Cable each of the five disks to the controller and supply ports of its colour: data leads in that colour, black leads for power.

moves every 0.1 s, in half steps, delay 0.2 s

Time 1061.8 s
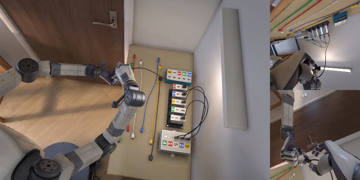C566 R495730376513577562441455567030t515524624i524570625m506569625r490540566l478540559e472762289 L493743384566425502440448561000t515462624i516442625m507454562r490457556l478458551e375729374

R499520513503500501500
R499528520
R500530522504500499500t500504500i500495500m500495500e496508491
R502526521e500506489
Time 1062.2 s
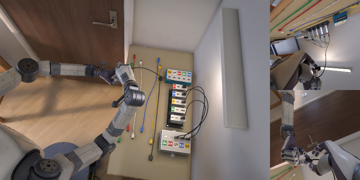C566 R495734379512577563441454567030t515524624i524570625m506569625r490540566l478540559e470763289 L493743384566425502440448561000t515462624i516442625m507454562r490457556l478458551e375729374

R501520514i500495500m500495500
Rt500503500i500497500
R501504502t500504499i500497499m500498499r500500499l501500500
Rt500502500i500499500m500499500r499500500l501499501
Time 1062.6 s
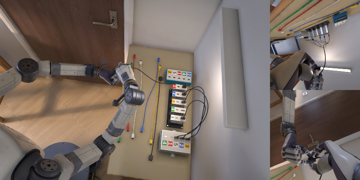C566 R495737382513576564441454566020t515529624i524564625m506564625r490540566l478540559e470764288 L493743384566425502440448561000t515461624i516442625m507454562r490457556l478458551e375729374

Rt500503500i500495500m500496500r500499500
Rt500502501i500496500r500500501 Lt501487495i502513495
Rt500503501i500494500m500495500 Lt502485494i503516494
Rt500503500i500493499m500495500 Lt502483493i504519493
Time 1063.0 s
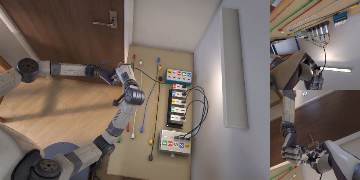C566 R495737382513576564441454566014t515532624i524562626m506561625r490540566l479539560e470764288 L493743384566425502440448561000t516461623i516442625m507454562r490457556l478458551e375729374

Rt500505500m500495500 Lt502481492i504521491
Rt500501500i499492499m500495500r500500499 Lt502479491i503525489
Rm500501500 Lt502479490i501526487
Ri499493499m500501499
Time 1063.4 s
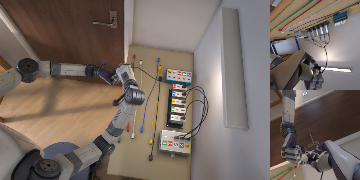C566 R495737382513576564441454566009t515533625i525558626m506556626r490540567l479539560e470764288 L493743384566425502440448561000t516459623i518441626m507454562r490457556l478458551e375729374

Ri499492499
Ri499492499 Li504525489
Ri499491497
Rt501513496i497491496m500495498r500500499l500501499
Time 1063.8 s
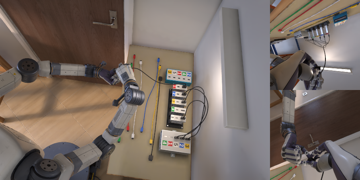C566 R495737382513576564441454566008t515533625i525555627m506557625r490540566l479539560e470764288 L493743384566425502440448561000t516458622i516441625m507454562r490457556l478458551e375729374

Rt502523492i496488495m499491496r500500497l500500497
Rt504530487i495485493m499488494l501500497 Lt503481492i505526488
Rt504529488r500500497l501500497
Rt504530488m500489495r500500497l501501497
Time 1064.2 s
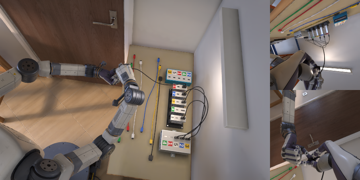C566 R495737382513576564441454566004t514534624i526551626m506555624r490540564l479539557e470764288 L493743384566425502440448561000t516458622i516441626m507454562r490457556l478458551e375729373

hold
Rm499488495r500500497l500500498
Rr500500497l500500498
hold
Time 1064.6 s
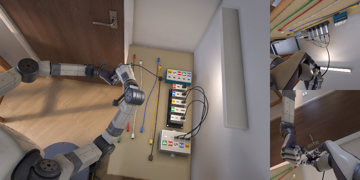C566 R495737382513575564441454566003t514535624i528551626m507556625r490540561l479540554e470764288 L493743384566425502440448561000t516458623i516441626m507454562r490457556l478458551e375729373

hold
Rr500501498l500501498
Lt501489496i502517494
Lt500498499i500503499
Rr499501499l500501499 Lt500502500i500498500
Lt500504500i500497499
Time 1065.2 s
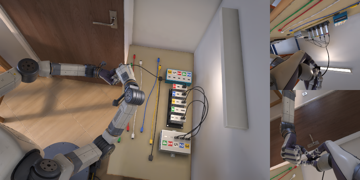C566 R495737382513575564441454566003t514535625i528551626m506555625r490541557l478541551e470764288 L493743384566425502440448561000t516458623i515440626m507454562r490457556l478458551e375729373

Lt499510501i500496499m500500502r500501501l500501501
Rm499487493r500502499 Lt498514502m500503504r500502504
Lt498514502i500497500m500503506r500501503l501502505
Lt499508501m500501505r500501507l501501504
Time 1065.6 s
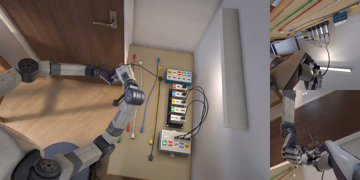C566 R495738382513576564441454566003t513535624i528550626m507556626r490541556l478542551e470764288 L493742384566425502440448561003t516463623i515435625m507455563r490458557l478459551e375729374

Lt500502501m500500504r500501505l501502504
Lt500499500i499500500r500501505l500500504
Lt500498500i499501500m500500502l500500504
Lm499500502l501500502
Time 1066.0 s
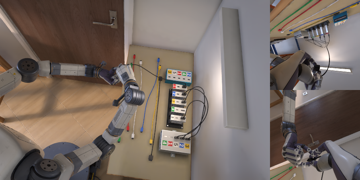C566 R495738382513576564441454566003t513535624i528550625m508556626r490543556l478542551e470764288 L493742384566425502440448561013t515473624i515433625m507457569r490460564l479461556e375729374

Lr500500501l501500501
Rt506529488i493488495m498486492 Li500501500m500500502
Li500502500m500500502
Lm500500502
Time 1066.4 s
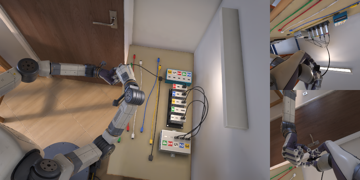C566 R495738382513576564441454566003t513535624i528550625m508556625r490543556l478542551e470764288 L493742384566425502440448561011t515471624i515433625m506457571r490460566l479461559e375729374

Lm500499502
Li500502500
R501498497500502500500
R510490487499506496500 L498502501i500502500
R521486477499512492500 L494506500
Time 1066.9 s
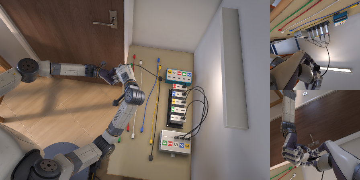C566 R495738382513576564441454566003t514535624i528550626m509556625r490543556l478542551e470764288 L493743384566425502440448561011t515471624i515434626m507457574r490460566l479461559e375729374

R537490468501522485500 L491510499
R552504467500530478500 L487512501i501504499
R563518469500538472500 L486516501
R571526472500544468500e484526463 L485518499i500500499
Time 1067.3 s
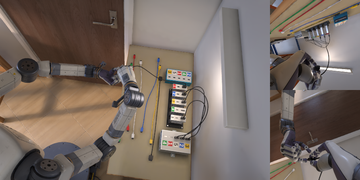C566 R501736377525574562445459573003t515535625i528550626m509555624r490543556l478542551e472766283 L492744384566425502440448561011t515471624i515435626m507456574r490460566l479461559e373730374

R576532475501548463500e472528468 L484518498i500499500
R575534473500548466500i493488495e468528474 L482518498
R577536466495550472500e469524480 L483520500
R577538455490552480500e469520491 L483520500
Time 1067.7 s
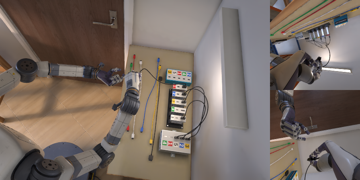C566 R516741371558565549462469587003t515535625i528550626m509555624r490543556l478542551e468771276 L489747384566425502440448561010t515471624i515436625m506456574r490460566l479461559e371732375

R574536441486552492500e475512501 L484520498
R568532431484550504500e484506508 L482518498
R562528422482548514500e496496517 L483518500
R555524416479546523500t504530487i493484493m496487494 L483518500
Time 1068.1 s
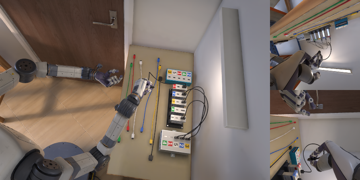C566 R532748359577561520491479597003t514535625i526551626m509555624r490543556l478542551e463774276 L485751383566425502440448561010t515471624i516435625m506456574r490460566l479461559e368734375

R548522415480542531500 L485520499
R543518412480540536500 L485520499
R539516414480536538500 L485518499
R535514418482534537500 L485516499
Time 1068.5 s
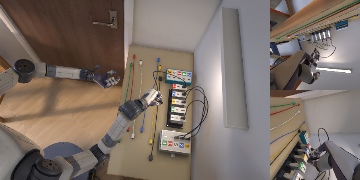C566 R542753341567574489523493597003t513535624i524552626m505555625r490543556l478542551e466771279 L482755383566425502440448561010t515471624i516435625m506456574r490460566l479461559e366736376

R526510430485528534500 L485514499
R519508443489522528500 L489512500
R514504458493514520500 L493508498
R509504473494508513500 L496506500
